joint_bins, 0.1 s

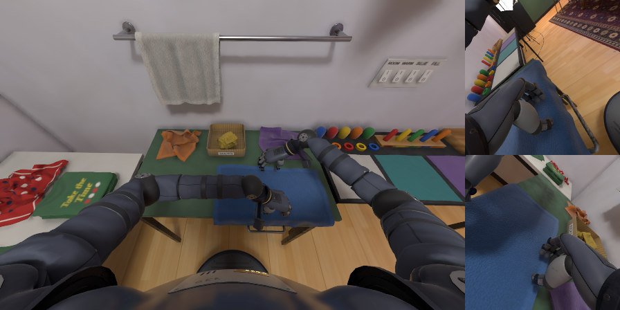R joints 43 38 -52 77 91 -69 -69, 526 -176 835, -1 3 -100, 2 100 3, 42, tips 15 18 124, 21 75 125, 4 75 125, -13 76 121, -28 78 109. L joints 50 8 -90 98 52 -51 -2, 321 -166 835, 0 -3 -100, 3 100 -3, 42, tips 15 -18 124, 21 -75 126, 4 -75 125, -13 -76 122, -28 -78 109. Torso joints 752. Base. Head 0 52. Camera 126 0 1456, 62 0 -79, 0 -100 0

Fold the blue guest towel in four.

128 127 128 127 128 128 127 112 128 128 128 128 128 128 128 128 128 128 128 128 128 128 128 128 127 128 127 128 129 128 112 128 128 128 128 128 128 128 128 128 128 128 128 128 128 128 128 128 128 128 128 128
